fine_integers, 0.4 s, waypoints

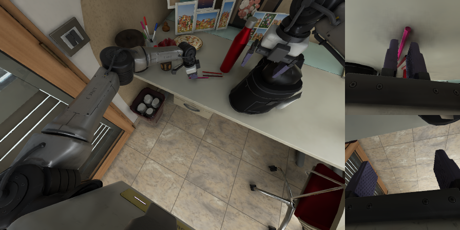R 614 -94 1016, 0 0 -100, 0 -100 0, 94. L 709 142 749, 18 -34 -92, 88 48 -1, 17. Camera 210 27 1310, 33 18 -93, 47 -88 0
61383,-9405,101567,-31412,0,-1,9400,70865,14230,74912,14193,24024,-2916,1692

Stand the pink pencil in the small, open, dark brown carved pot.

61387,-9413,101573,-31414,0,-2,9400,70740,14470,74119,14201,23977,-2814,1692
